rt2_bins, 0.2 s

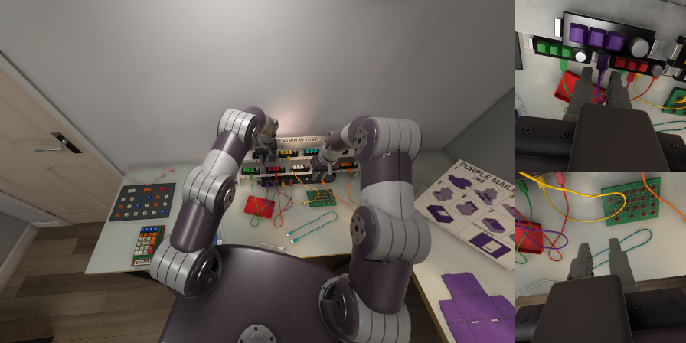R 525 -135 230, 7 2 -100, 30 -96 0, 23. L 585 113 202, 7 6 -100, 30 -95 -3, 21. Base. Camera 17 16 904, 57 13 -81, 22 -97 0

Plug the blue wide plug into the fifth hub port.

0 128 128 128 128 128 128 192 102 119 144 127 128 128 198 128 128 128
